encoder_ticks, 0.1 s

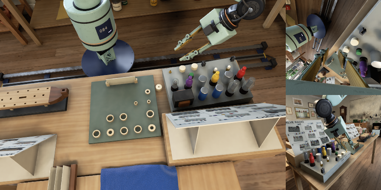R joints -13 49 83 -17 84 -59, 751 66 148, -47 -40 -79, 88 -28 -38, 45. Torso joints 11. Base. Camera 1109 -458 880, -39 27 -88, 68 73 -8
1901,2605,2987,1858,2999,1378,45,11,0,0,2048

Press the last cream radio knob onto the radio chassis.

1984,2583,3010,2008,2992,1240,45,11,0,0,2048
